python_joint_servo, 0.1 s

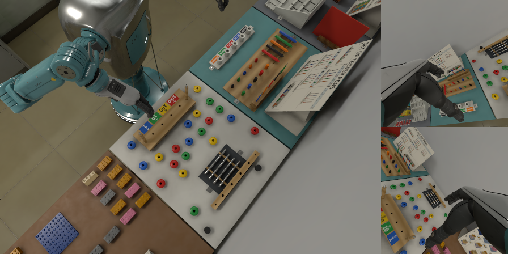R joints 30 114 25 105 113 -88 24, 392 -405 1219, 0 0 -100, 100 0 0, 96, tips 15 -12 123, 21 106 124, 4 106 125. L joints 138 3 -63 71 80 -115 65, 472 2 1279, 0 0 -100, -100 0 0, 96, tips 15 12 123, 21 -106 124, 4 -106 125. Torso joints 219. Base. Camera 657 -601 1882, -11 29 -95, 93 38 1
right.servo_j([0.517, 1.986, 0.439, 1.835, 1.967, -1.538, 0.416])
right.gripper.move(0.096)
right.move_thumb(0.015, -0.012, 0.123)
right.move_index(0.021, 0.106, 0.124)
right.move_middle(0.004, 0.106, 0.125)
left.servo_j([2.404, 0.060, -1.100, 1.246, 1.390, -2.007, 1.142])
left.gripper.move(0.096)
left.move_thumb(0.015, 0.012, 0.123)
left.move_index(0.021, -0.106, 0.124)
left.move_middle(0.004, -0.106, 0.125)
torso.move(0.219)
base.move(0.000, 0.000, 0.000)

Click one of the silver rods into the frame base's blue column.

right.servo_j([0.519, 1.983, 0.438, 1.830, 1.967, -1.541, 0.412])
left.servo_j([2.407, 0.054, -1.101, 1.240, 1.390, -2.008, 1.141])
base.move(0.018, -0.028, -0.075)
